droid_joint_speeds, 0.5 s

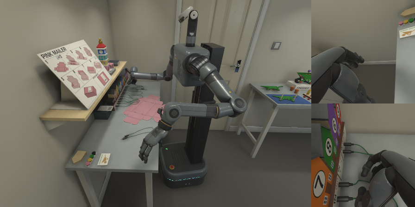R joints 2 26 9 88 -3 -85 127, 495 -564 61, 51 -2 -86, -52 -80 -29, 11, tips 17 27 108, 26 66 109, 6 44 75, -13 40 67. L joints -36 49 23 127 35 -65 37, 386 524 174, 0 0 -100, -88 -47 0, 96, tips 17 13 122, 29 -106 123, 6 -107 125, -18 -107 121. Torso joints 736. Base. Camera 446 1035 743, -13 -85 -51, -99 15 0

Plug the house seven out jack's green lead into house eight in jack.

[-0.59, 0.00, 0.00, 0.54, -0.03, 0.21, -0.26, 0.85, 0.000, -0.005, -0.001, 0.001, 0.006, 0.000, 0.000, 0.000, 0.000, 0.000, 0.000, 0.000, 0.00, 0.00, 0.00, 0.00, 0.00, 0.00, 0.00, 0.00, 0.000, 0.000, 0.000, 0.000, 0.000, 0.000, 0.000, 0.000, 0.000, 0.000, 0.000, 0.000, -0.001, 0.000, 0.000, 0.000]
